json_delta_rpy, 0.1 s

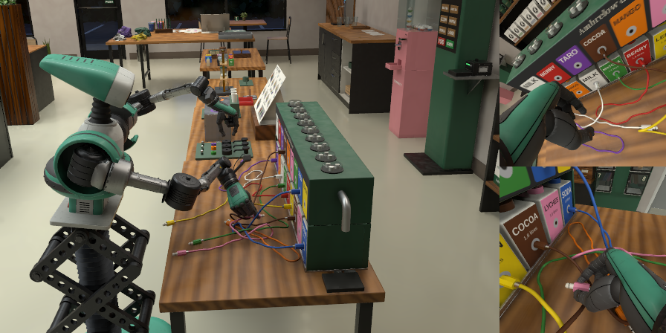R 560 28 44, 57 0 -82, 0 -100 -1, 3, tips 13 34 124, 16 59 126, 6 46 63, -11 43 56, -22 42 51. L 471 331 262, 0 0 -100, -98 -18 0, 13, tips 15 -27 124, 15 -67 126, 6 -44 74, -10 -40 66, -21 -39 60. Base. Camera 452 -1653 875, 5 93 -36, 100 -6 -2

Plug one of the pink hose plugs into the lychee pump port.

{"right": {"position": {"x": -0.7, "y": 0.0, "z": -6.7}, "rotation": {"roll": -0.6, "pitch": 0.6, "yaw": -0.2}, "grip": 0.00}}
